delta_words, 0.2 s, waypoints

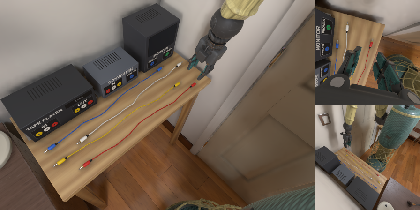R 210 543 519, -6 99 15, 67 15 -73, 44. Camera 679, 8 84 54, 100 -9 0

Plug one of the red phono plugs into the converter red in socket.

R down 20
